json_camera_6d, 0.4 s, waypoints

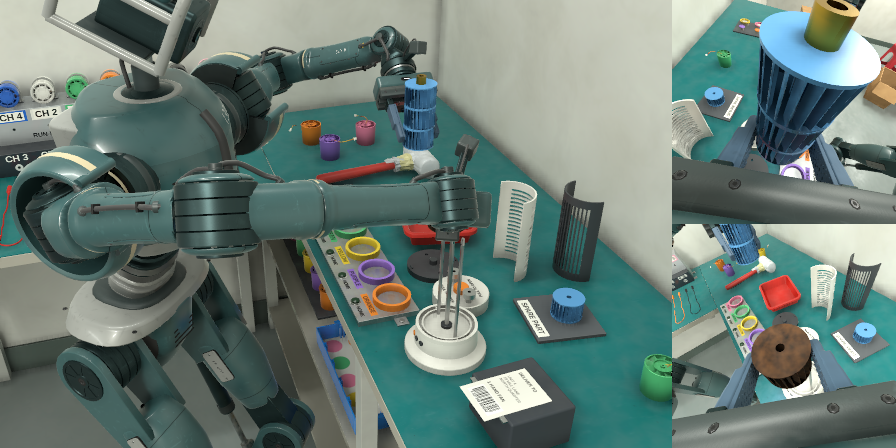R 168 -16 1110, 13 5 99, 99 6 -13, 57. L 152 -171 1369, 21 88 -42, -97 14 -20, 56. Base. Camera 871, -2 -86 -52
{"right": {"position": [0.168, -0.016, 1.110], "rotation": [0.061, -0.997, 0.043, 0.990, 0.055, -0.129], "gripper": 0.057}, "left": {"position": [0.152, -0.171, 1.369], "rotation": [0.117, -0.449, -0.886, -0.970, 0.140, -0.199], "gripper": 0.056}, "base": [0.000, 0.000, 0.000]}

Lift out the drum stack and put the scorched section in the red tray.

{"right": {"position": [0.168, -0.017, 1.110], "rotation": [0.061, -0.997, 0.043, 0.990, 0.055, -0.130], "gripper": 0.053}, "left": {"position": [0.152, -0.171, 1.369], "rotation": [0.117, -0.449, -0.886, -0.970, 0.140, -0.198], "gripper": 0.051}, "base": [-0.002, 0.009, 0.216]}
